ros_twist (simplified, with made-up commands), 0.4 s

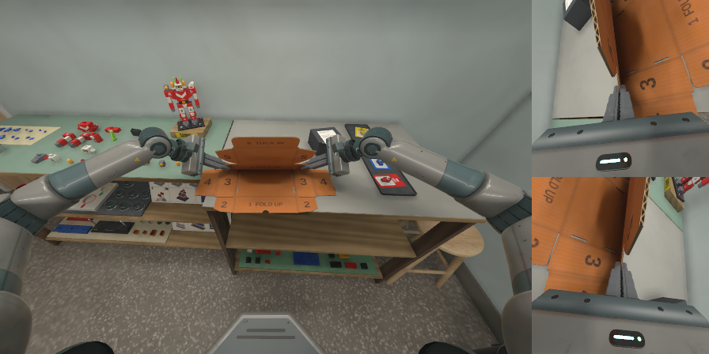R 657 -153 33, 40 59 -70, 87 -1 49, 2. L 657 156 33, 40 -59 -70, -87 0 -49, 2. Base. Head 0 45. Camera 135 0 498, 71 0 -71, 0 -100 0

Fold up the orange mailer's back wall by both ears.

right_twist: {linear: {x: 0.026, y: 0.003, z: 0.014}, angular: {x: -0.39, y: 1.21, z: -0.49}}
right_gripper: {position: 0.000}
left_twist: {linear: {x: 0.028, y: -0.005, z: 0.012}, angular: {x: 0.39, y: 1.19, z: 0.49}}
left_gripper: {position: 0.000}
cmd_vel: {linear: {x: 0.000, y: 0.000}, angular: {z: 0.000}}
head: {pan: 0.00, tilt: 0.00}
